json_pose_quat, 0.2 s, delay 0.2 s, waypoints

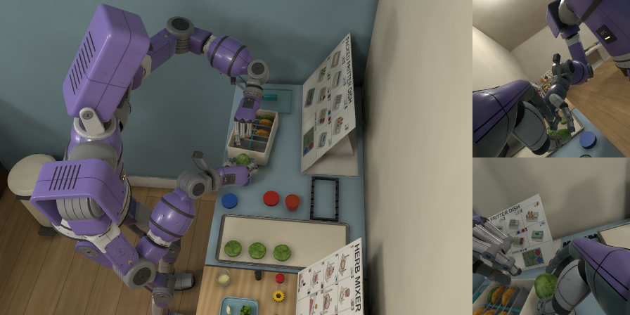R 389 125 128, 16 82 -55, 98 -20 0, 42, tips 15 17 125, 24 73 125, 6 74 125, -10 42 57. L 382 177 178, -11 -49 -87, 19 85 -50, 15, tips 15 -26 124, 15 -68 126, 6 -43 74, -10 -40 66. Base. Camera 512 -770 1395, -9 58 -81, 100 5 -8
{"right": {"position": [0.389, 0.125, 0.128], "rotation": [0.303, -0.681, -0.556, -0.368], "gripper": 0.042, "thumb": [0.015, 0.017, 0.125], "index": [0.024, 0.073, 0.125], "middle": [0.006, 0.074, 0.125], "ring": [-0.010, 0.042, 0.057]}, "left": {"position": [0.382, 0.177, 0.178], "rotation": [0.028, -0.106, -0.960, 0.256], "gripper": 0.015, "thumb": [0.015, -0.026, 0.124], "index": [0.015, -0.068, 0.126], "middle": [0.006, -0.043, 0.074], "ring": [-0.010, -0.040, 0.066]}, "base": [0.000, 0.000, 0.000]}

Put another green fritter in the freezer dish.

{"right": {"position": [0.378, 0.140, 0.133], "rotation": [0.313, -0.677, -0.541, -0.389], "gripper": 0.027, "thumb": [0.015, 0.023, 0.124], "index": [0.023, 0.071, 0.125], "middle": [0.006, 0.070, 0.124]}, "left": {"position": [0.383, 0.177, 0.178], "thumb": [0.015, -0.025, 0.124], "ring": [-0.010, -0.041, 0.066]}}
